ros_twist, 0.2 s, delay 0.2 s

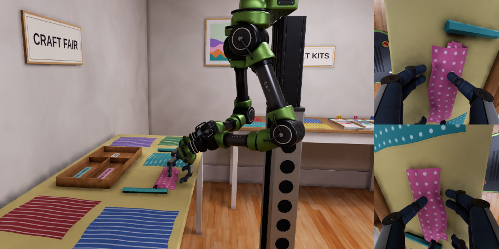R 367 -15 848, 37 0 -93, -93 5 -37, 34, tips 0 -26 146, 12 25 147, -12 25 147. L 368 126 842, 40 0 -92, 92 -2 40, 41, tips 0 30 146, 12 -28 146, -12 -28 147. Base. Camera 232 1443 1326, 7 -98 -18, -100 -7 1

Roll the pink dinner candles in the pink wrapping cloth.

right_twist: {linear: {x: 0.037, y: -0.151, z: 0.041}, angular: {x: 0.03, y: 0.31, z: -0.22}}
right_gripper: {position: 0.040}
right_thumb: {thumb_x: 0.000, thumb_y: 0.000, thumb_z: 0.000}
right_index: {index_x: 0.000, index_y: 0.005, index_z: 0.000}
right_middle: {middle_x: 0.000, middle_y: 0.000, middle_z: 0.000}
left_twist: {linear: {x: 0.024, y: -0.033, z: 0.050}, angular: {x: 0.03, y: 0.32, z: 0.01}}
left_gripper: {position: 0.076}
left_thumb: {thumb_x: 0.000, thumb_y: 0.000, thumb_z: 0.000}
left_index: {index_x: 0.000, index_y: 0.000, index_z: 0.000}
left_middle: {middle_x: 0.000, middle_y: 0.000, middle_z: 0.000}
cmd_vel: {linear: {x: 0.000, y: 0.000}, angular: {z: 0.00}}
